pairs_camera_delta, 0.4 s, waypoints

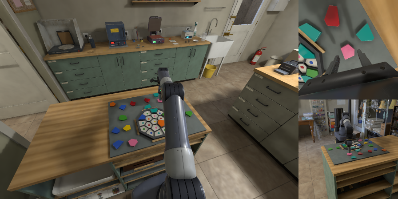R 96 -25 962, -1 75 66, 11 -66 74, 57. Base. Camera 1532, 0 -75 -66

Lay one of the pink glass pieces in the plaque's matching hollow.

position x=-1 y=+22 z=+21 rotation rx=+0.6 ry=+0.0 rz=+0.0 | base forward=+0 left=+0 turn_left=+0.0
